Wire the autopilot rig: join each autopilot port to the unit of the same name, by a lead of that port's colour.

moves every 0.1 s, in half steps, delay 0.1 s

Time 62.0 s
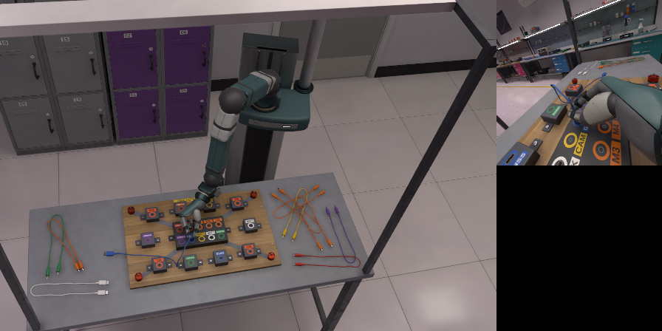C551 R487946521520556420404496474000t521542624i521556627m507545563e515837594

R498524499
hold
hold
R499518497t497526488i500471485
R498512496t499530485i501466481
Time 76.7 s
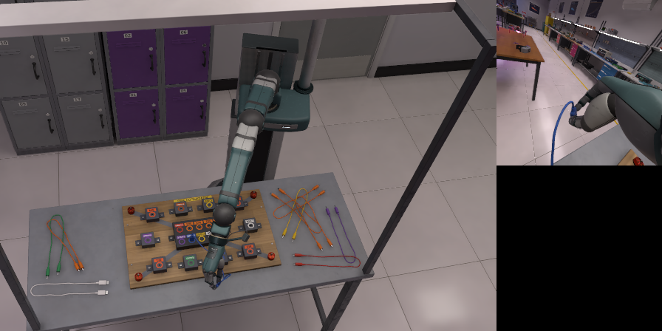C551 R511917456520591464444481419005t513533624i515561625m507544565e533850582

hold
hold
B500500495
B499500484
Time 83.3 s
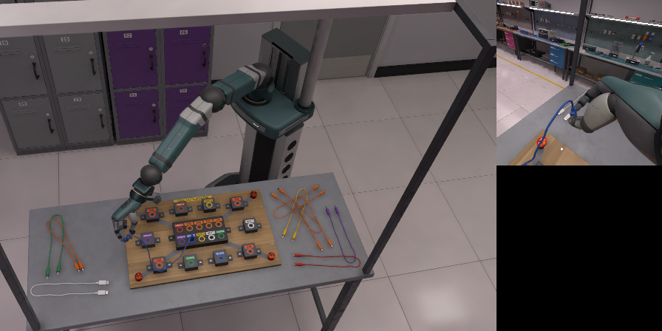C551 R430916496511584447409488461005t513533624i516561625m507544565e496848606

hold
R513500494
R531500486498498499500
R556500475498494496500
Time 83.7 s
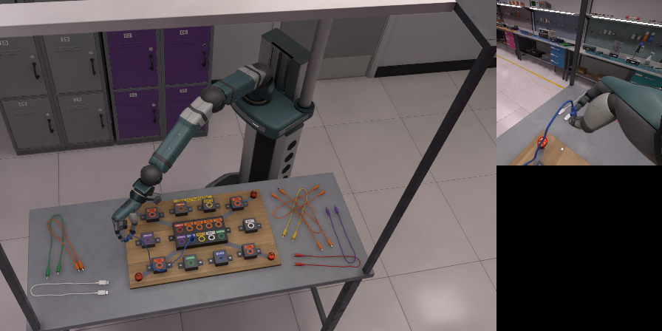C551 R431916496512584447409488461005t513533624i516561625m507544565e497847606

R577500467498492496500
R590500460496492495500
R595500456497492494500
R598500455497490494500
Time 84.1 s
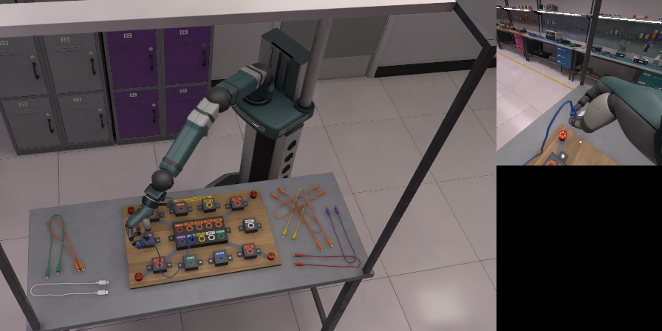C551 R445916489516583446411490457005t513533624i516561625m507544565e502844603

R598500455497490494500
R598500455495490493500
R598500455495490493500
R595500456497490494500
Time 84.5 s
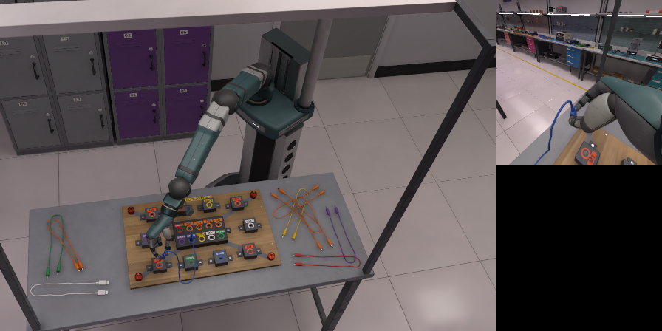C551 R466916480524580445413492451005t513533624i516561625m507544565e510844599

R589500459497492494500
R567500469499494495500
R544500480499496497500
R522498490498498499500
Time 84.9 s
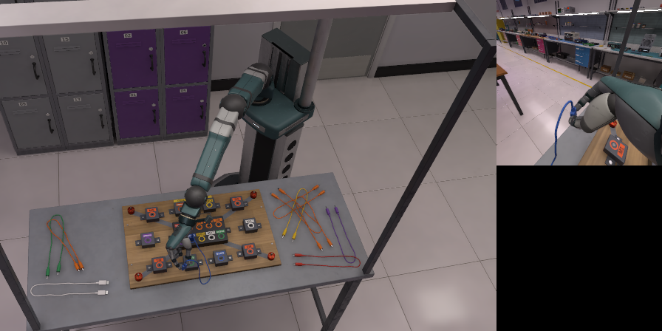C551 R483916472530578446416495446005t513533624i516561625m507544565e517846596

hold
hold
hold
hold
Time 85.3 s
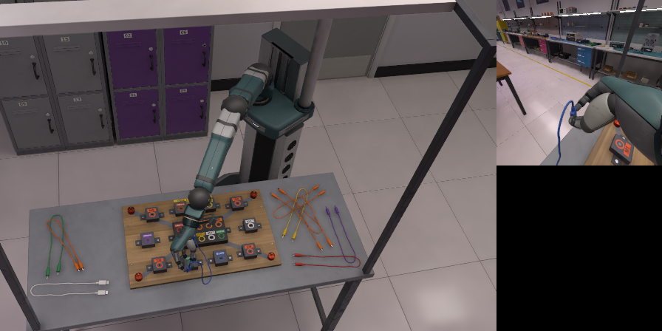C551 R486916471531578445416495445005t513533624i516561625m507544565e518846595

B500500499
B500500491
B499500476
R496500502 B498500459
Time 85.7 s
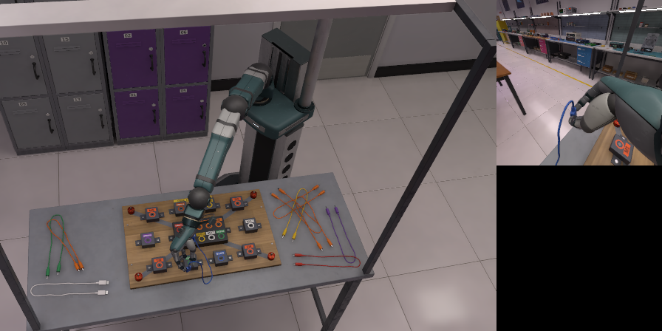C551 R485916471531578445416495446005t513533624i516561625m507544565e517846596

R495500501 B497500445
R496500502 B496500435
R499500502 B496500429
B496500428
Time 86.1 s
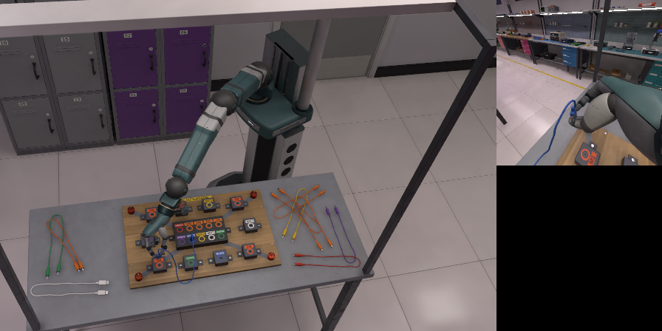C551 R455916485522578441409495459005t513533624i516561625m507544565e505846603

B496500432
B496500440
B497500452
B498500467
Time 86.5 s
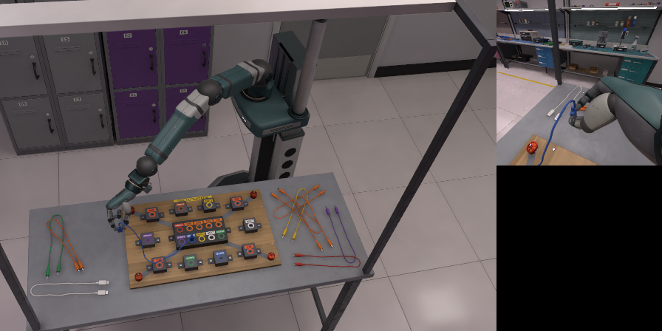C551 R419916509510578438403495478005t513533624i516561625m507544565e492846615

R501500498 B499500485
R505500496 B494500497
R504500498 B482500501
B466500501
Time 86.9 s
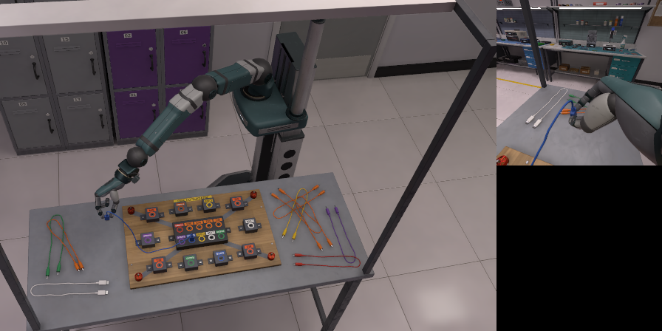C551 R410917518507578437401495484005t513533624i516561625m507544565e489846619

B453500500
B444500500
B440500499
B440500499
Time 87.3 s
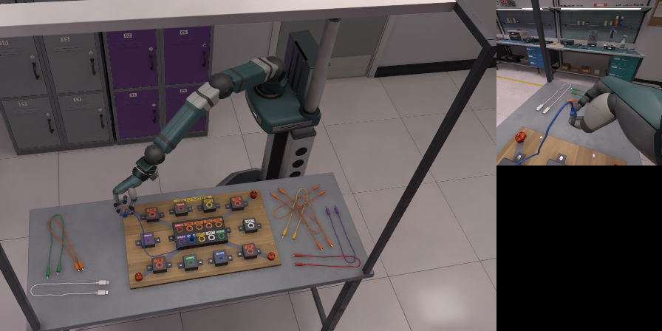C551 R427916523507578437402495483005t513533624i516561625m507544565e506846625

B445500499
B455500500
B469500500
B484500500
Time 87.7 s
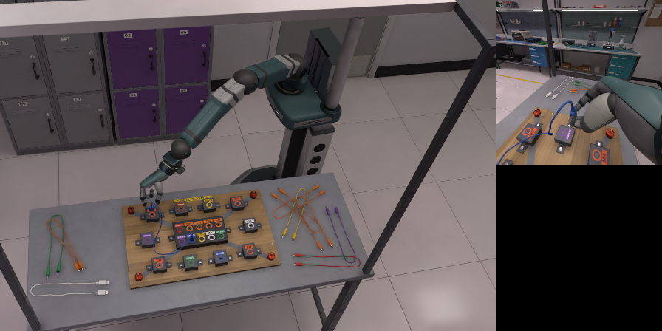C551 R449916532507578437402495483005t513533624i516561625m507544565e528846633

B493500507
B493500523
R504500498 B487500542
B481499556
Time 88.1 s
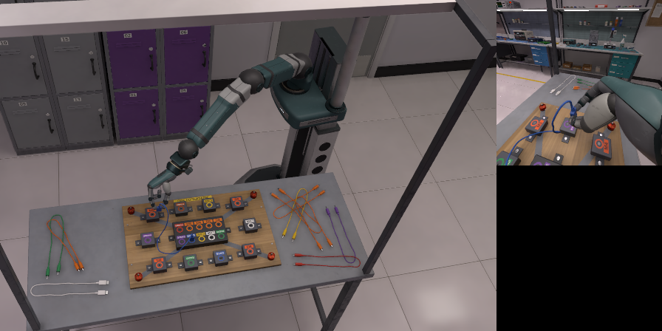C551 R457917530509578437402496481005t513533624i516561625m507544565e534846633

R505496499 B478499563
R500498500500500500500 B478499561
B481499552
B487500536
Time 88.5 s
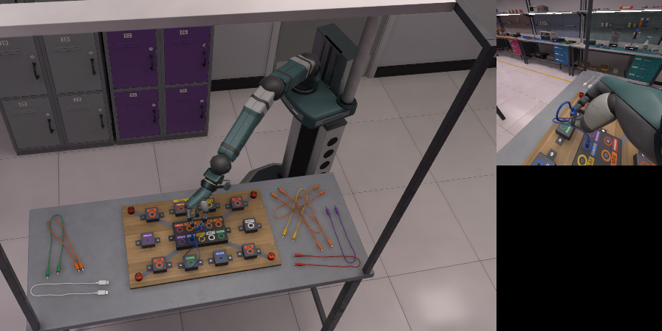C551 R497916511519578440407495464005t513533624i516561625m507544565e554846626

R496500502 B494500517
hold
R495502501
R500500500
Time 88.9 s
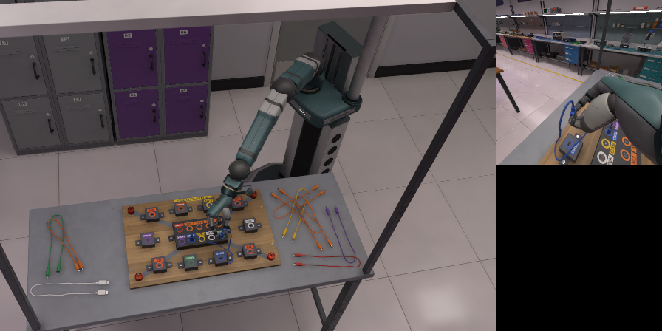C551 R513916506523578441409495458005t513533624i516561625m507544565e563846625

hold
hold
hold
hold
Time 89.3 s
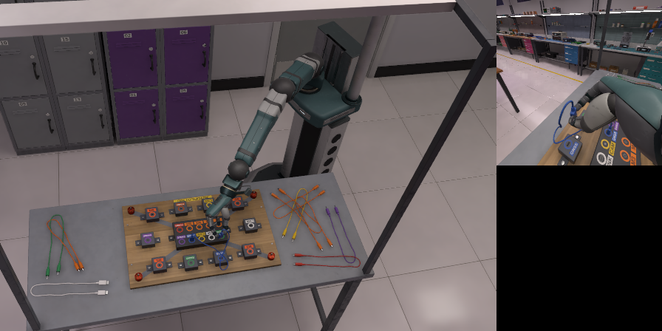C551 R512916506523578441409495459005t513533624i516561625m507544565e562846625

hold
R500502500
R501512498499502497500
R505528496497504494500
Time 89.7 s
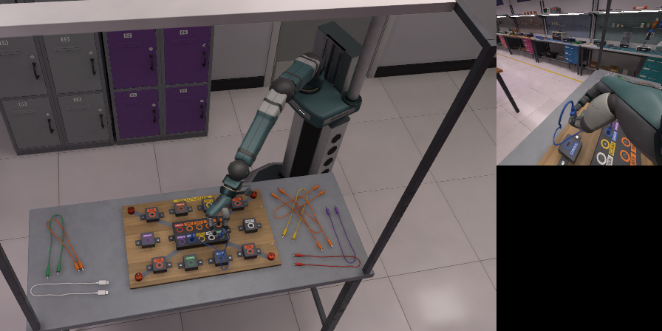C551 R512916506523578441409495459005t513533624i516561625m507544565e562846625

R508552491494506490500
R510572487491508488500
R507580488493508489500
R502576489493506491500
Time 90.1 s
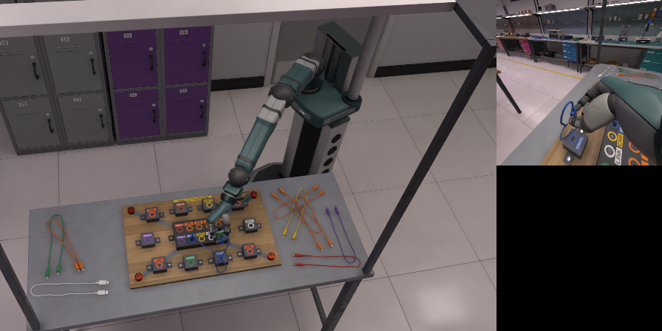C551 R514926504525574438407500463005t513533624i516561625m507544565e562854622

R497566494496504495500
R493556496
R492540498
R496526500500500500500
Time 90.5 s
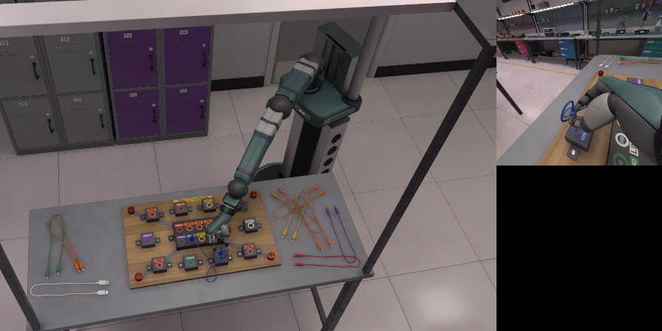C551 R514941502526571435406503466005t513533624i516561625m507544565e562867621

R497510501
hold
hold
hold
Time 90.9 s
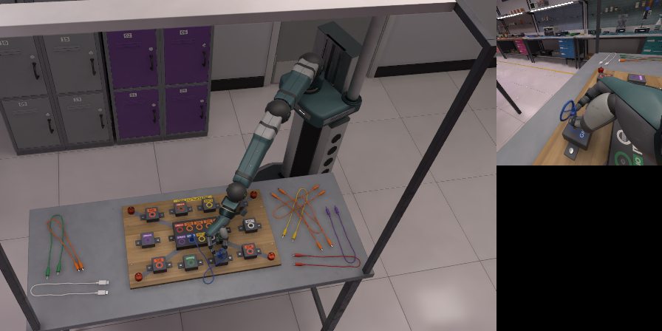C551 R513944502526571435406503466005t513533624i516561625m507544565e561871621

R500478500
R500454500
R500430500t502505499i501494498
R499420502502500501500t501504499
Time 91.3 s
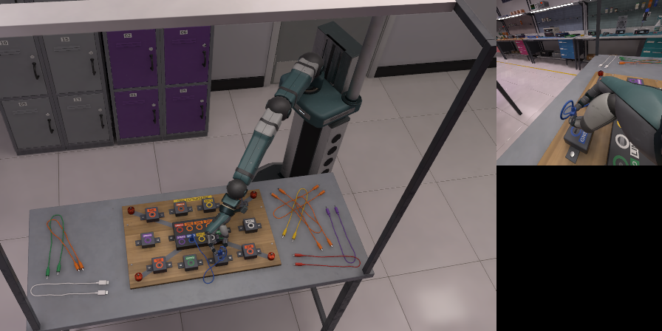C551 R513938502526571435406503466005t513533624i516561625m507544565e561867621

R499412502503498502500i500495498
R500412500503498502500t501505499
R502430501503498502500
R502454501
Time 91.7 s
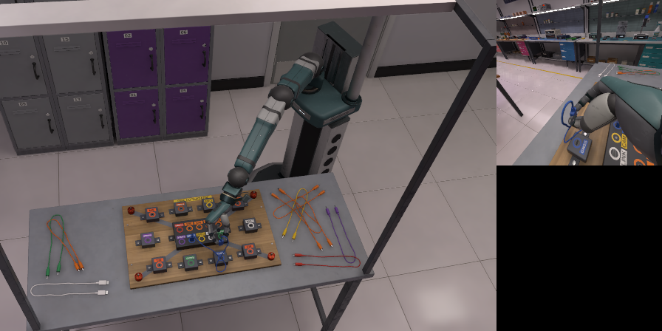C551 R513920502526572436406502465005t514532624i516561625m507544565e562854622

R500480500
R500494500
hold
hold
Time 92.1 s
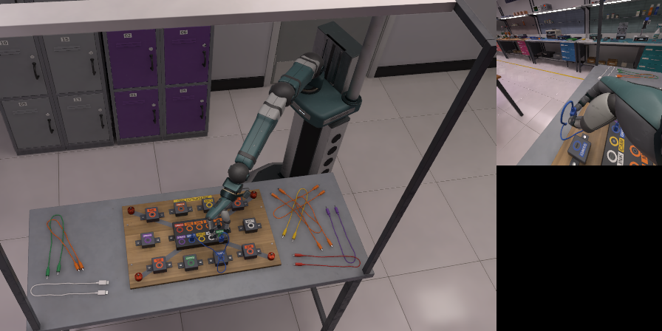C551 R513916503526573437407502464005t514532624i516561625m507544565e563850623

hold
hold
hold
R500500500
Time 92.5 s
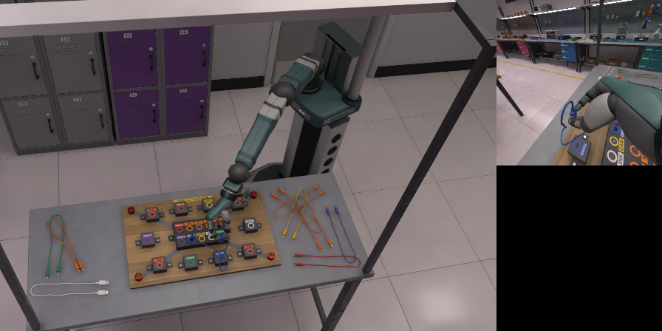C551 R513916503526573437407502464005t514532624i516561625m507544565e563850623

hold
hold
R500500500
hold
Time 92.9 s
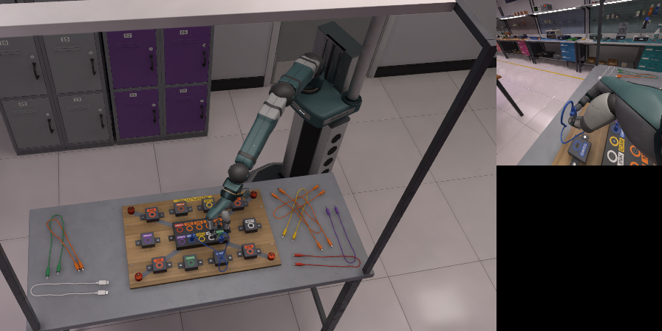C551 R513916502526573437407502464005t514532624i516561625m507544565e563850623

hold
R502512501
R503530502
R505556503
R505574503t500505499
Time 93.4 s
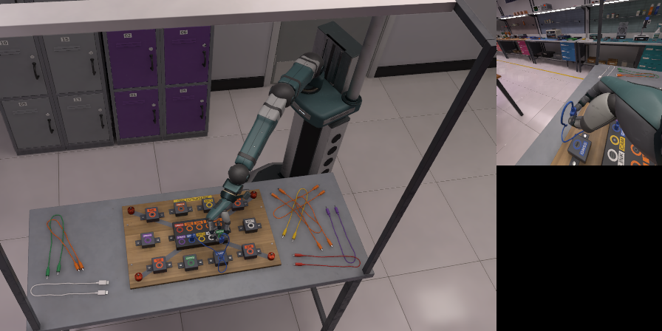C551 R513919503526573437407502464005t514532624i516561625m507544565e562852623

R502578501
R498574499
R497566498
R495556497
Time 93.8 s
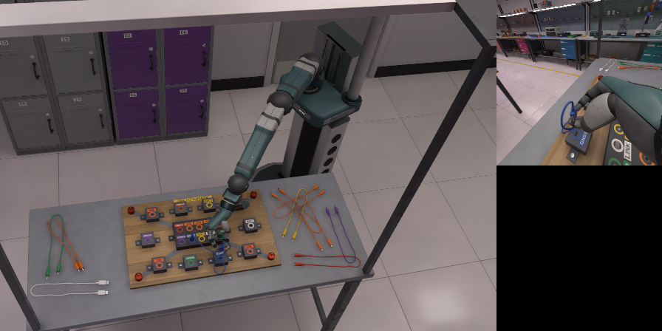C551 R514935503526573437407502464005t513532624i516561625m507544565e562862621

R494538499
R494524499
R496510500
hold
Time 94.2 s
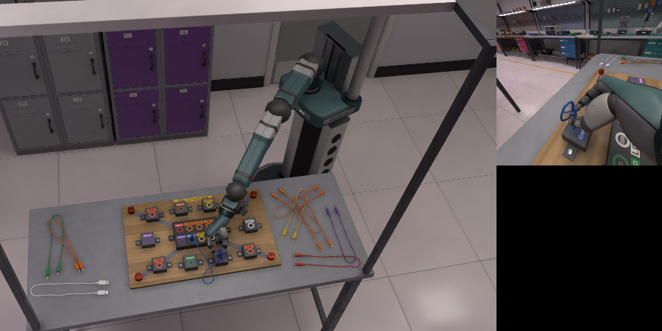C551 R513943502526573437407502464005t513532624i516561625m507544565e561871621

hold
hold
R506506497500498500500t500507498i501494498m500500499
R511512493i501493498
R511514493503498499500m500500498
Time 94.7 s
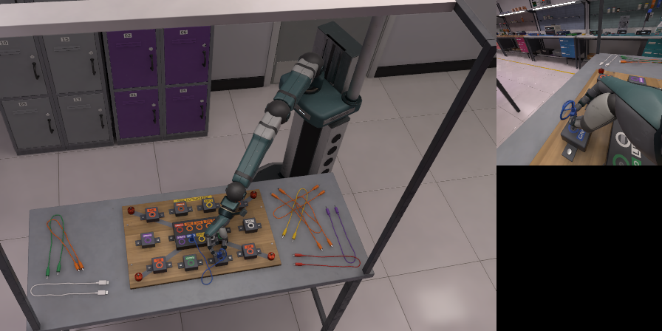C551 R513944502526573437407502464005t513532624i516561625m507544565e561872621

R507510495t501507498
R504508498
R502508501
R502508501t501508498i501492498m500501499
